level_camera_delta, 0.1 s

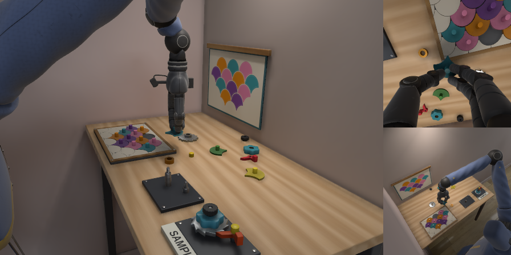R -40 301 927, 0 100 -1, -15 1 99, 6, tips 0 -15 176, 15 14 178, -15 12 177. Base. Camera 395, 1 32 95, 100 -2 0

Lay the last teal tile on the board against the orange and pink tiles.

R460501545501487501494t500502499i500497499m500500500
